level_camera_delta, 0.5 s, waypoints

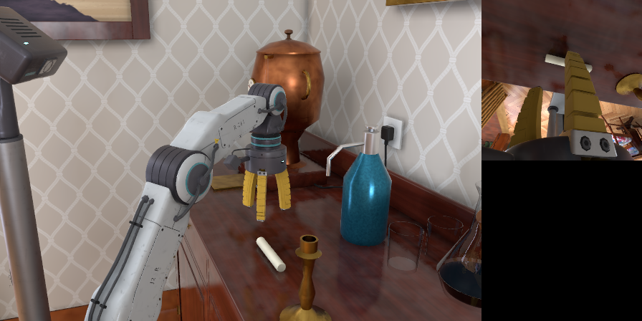R 51 379 879, 0 100 0, 74 0 -67, 71. Camera 486, 0 29 96, 100 1 0

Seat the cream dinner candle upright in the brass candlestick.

R500541500500500500499
